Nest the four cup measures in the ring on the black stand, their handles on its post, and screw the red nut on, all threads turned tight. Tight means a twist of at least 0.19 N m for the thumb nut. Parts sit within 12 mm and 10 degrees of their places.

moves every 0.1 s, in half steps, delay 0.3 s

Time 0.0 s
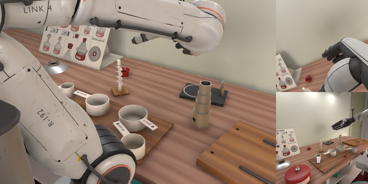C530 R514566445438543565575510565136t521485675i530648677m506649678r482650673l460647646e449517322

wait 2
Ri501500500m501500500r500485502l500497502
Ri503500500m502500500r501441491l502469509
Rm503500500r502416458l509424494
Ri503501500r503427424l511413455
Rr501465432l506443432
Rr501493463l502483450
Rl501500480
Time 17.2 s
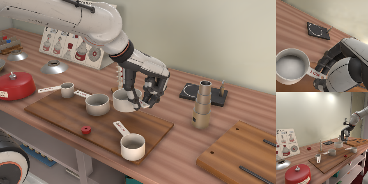C530 R503607420500600500584500554017t521545677i534583678m509584678r486561579l469559572e412511327

R556416539501490503500
R569438549501488503500
R579454556502486501500
R585474557504484502500
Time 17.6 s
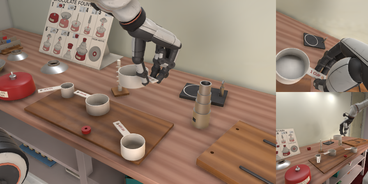C530 R510588425499600501581501559017t521545677i534582678m509584678r485561579l469559572e413510329

R589488562504484502500
R589498562504484500500
R591500563504484500500
R589502562504484500500
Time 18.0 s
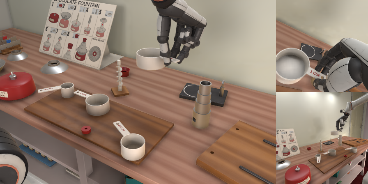C530 R527579438496600501573502568017t521545677i534583678m509584678r485561579l469559572e427508343

R586502560504482500500
R585502557505484498500
R580502554505486498500
R575506551504486500500
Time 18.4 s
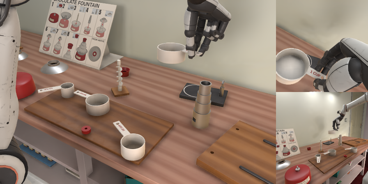C530 R547579451494600501564503577017t521545677i534583678m509584678r485561579l469559572e448512358

R569512549504488500500
R567524548505490498500i498488495m499493497
R562538545505490498500
R560558541504490500500
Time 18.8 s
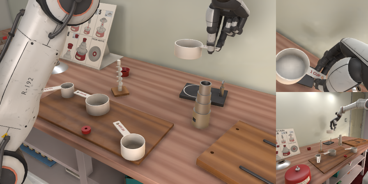C530 R564580463494600502554502584017t521545677i534583678m509584678r485561579l469559572e467522371

R552576535504492500500
R537578524504494500500
R521570516
R508552507
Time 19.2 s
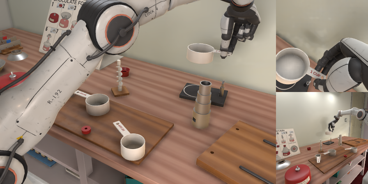C530 R577590473493600503547501588017t521545677i534582678m508584678r485561579l469559572e484540381

R502536501501500498500
R500518500
hold
hold
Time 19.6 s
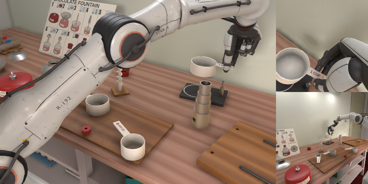C530 R581604476493600504545500590017t521545677i534582678m508584678r485561579l469559572e490549384

hold
hold
hold
R496496498
hold
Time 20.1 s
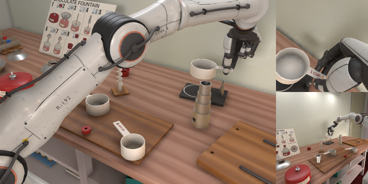C530 R582605476493600504544499590017t521545677i534582678m508584678r485561579l469559572e490549384

R496496498
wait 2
R490502497
R481508497498500499500i497487496
R479510498497500496500
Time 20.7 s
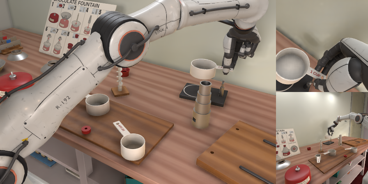C530 R581605476493600504544499590017t521545677i534582678m508584678r485561579l469559572e490548384

R479512498497500496500
R486516497
R494518499
R498520499
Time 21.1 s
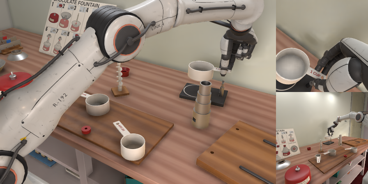C530 R579607476494600503544500590017t521545677i534582678m508584678r485561579l469559572e487544383

R498520499
R498516499
R498514499
R498510499
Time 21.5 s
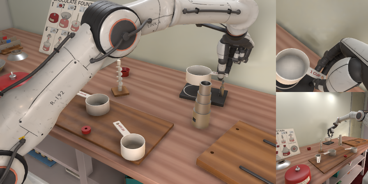C530 R577611476495600503545500590017t521545677i534582678m508584678r485561579l469559572e485542383

R498510499
R498508499
R496510498
R496512498t504519495i497486495m500494498
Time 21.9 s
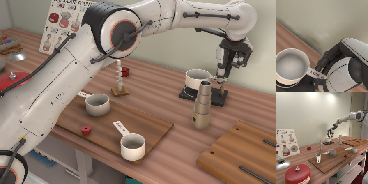C530 R577615476495600502544500590017t521545677i534582678m508584678r485561579l469559572e486543383

R498512499
R498514499
R498514499
R498516499
